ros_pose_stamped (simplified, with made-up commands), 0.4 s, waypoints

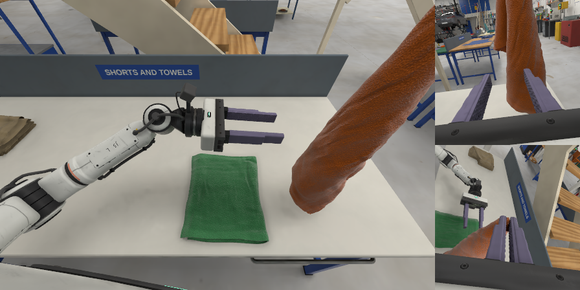R 447 -250 1394, 31 83 -46, 90 -10 43, 7. L 466 -72 1079, 15 -98 -9, -99 -15 1, 60. Base. Head 9 49. Camera 147 12 1361, 65 10 -75, 15 -99 0
right_pose: {position: {x: 0.4472, y: -0.2502, z: 1.3941}, orientation: {x: -0.556, y: -0.647, z: -0.489, w: 0.182}}
right_gripper: {position: 0.0067}
left_pose: {position: {x: 0.4657, y: -0.0719, z: 1.0787}, orientation: {x: 0.562, y: -0.479, z: 0.511, w: 0.440}}
left_gripper: {position: 0.0597}
base: {forward: 0.0000, left: 0.0000, turn_left: 0.000}
head: {pan: 0.152, tilt: 0.851}

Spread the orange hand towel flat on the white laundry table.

right_pose: {position: {x: 0.4472, y: -0.2516, z: 1.3949}, orientation: {x: -0.473, y: -0.713, z: -0.508, w: 0.095}}
right_gripper: {position: 0.0068}
left_pose: {position: {x: 0.4656, y: -0.0717, z: 1.0788}, orientation: {x: 0.562, y: -0.479, z: 0.511, w: 0.440}}
base: {forward: -0.0001, left: 0.0000, turn_left: 0.000}
